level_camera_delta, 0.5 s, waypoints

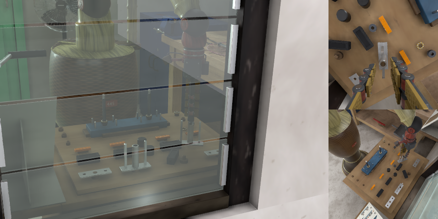R 96 476 1284, 1 100 0, 12 0 99, 31. Base. Camera 596, 1 34 94, 100 -2 0

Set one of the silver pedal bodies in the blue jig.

R499541500500499501500 B500500500
